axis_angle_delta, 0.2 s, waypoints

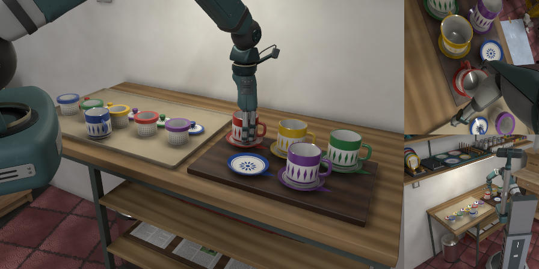R 653 189 101, 26 54 -80, -34 -72 -60, 96, tips 16 -18 120, 22 136 103, 4 137 107. Base. Camera 162 -597 484, 37 82 -44, 91 -41 0

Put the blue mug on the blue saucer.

position: 0.0 -0.1 2.3; rotation: 0.10 -0.55 0.83 0.1; thumb: 0.0 -1.8 -1.4; index: -0.1 -0.5 0.3; middle: 0.0 -0.5 0.1
